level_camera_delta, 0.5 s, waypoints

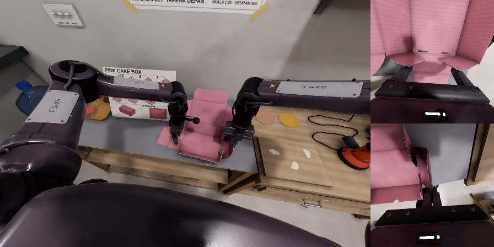R 224 538 257, 0 97 -26, 96 -6 -26, 2. L -34 599 354, 0 100 0, -26 0 -96, 101. Base. Head 13 54. Camera 655, 0 82 58, 100 0 0

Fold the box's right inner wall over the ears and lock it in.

R528512491507501520498 L528456500492500502509 B500500500
